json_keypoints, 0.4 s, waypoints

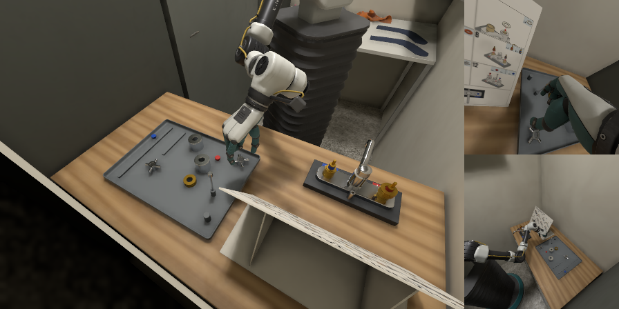R 461 -560 147, 7 1 -100, 22 -97 1, 37, tips 15 11 125, 15 82 126, 6 44 75, -10 40 66, -21 40 59. Base. Camera 804 -705 589, -61 20 -76, 36 93 -4
{"arm": {"points": [453.5, -561.3, 266.8, 455.0, -532.7, 146.8, 467.7, -588.1, 147.2], "thumb": [15.0, 11.0, 124.7], "index": [15.4, 82.0, 125.7], "middle": [6.1, 43.7, 74.5], "ring": [-9.7, 40.2, 66.0], "little": [-21.1, 39.6, 59.0]}, "base": [0.0, 0.0, 0.000]}

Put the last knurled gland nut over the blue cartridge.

{"arm": {"points": [377.6, -687.6, 255.4, 390.2, -660.4, 136.0, 391.0, -715.0, 136.1], "thumb": [15.0, 12.2, 124.5], "index": [15.4, 81.3, 125.7], "middle": [6.1, 43.6, 74.5], "ring": [-9.7, 40.1, 66.2], "little": [-21.1, 38.6, 59.1]}, "base": [0.0, 0.2, 0.000]}
